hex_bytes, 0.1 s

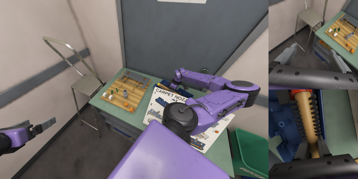R 340 631 519, 0 100 0, -69 0 -72, 29. L -406 381 145, -11 67 73, 99 0 15, 94. Base. Head -49 49. Camera 707, 0 75 66, 100 0 0

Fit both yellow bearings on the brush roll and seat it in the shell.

802802813800800800FFF800800800800800800000800800800800800
